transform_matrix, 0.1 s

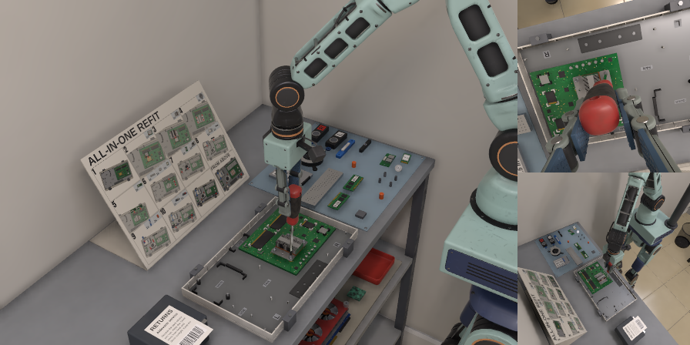R 441 159 191, -1 -3 -100, -4 100 -3, 30. Base. Camera -136 1072 1077, 47 -65 -60, -83 -56 -3
matrix: -0.999 -0.042 -0.008 0.441 -0.042 0.999 -0.026 0.159 0.009 -0.026 -1.000 0.191; gripper: 0.030
base: 0.000 0.000 0.000

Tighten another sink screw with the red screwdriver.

matrix: -0.916 -0.402 0.001 0.441 -0.402 0.916 -0.017 0.159 0.006 -0.016 -1.000 0.189; gripper: 0.021
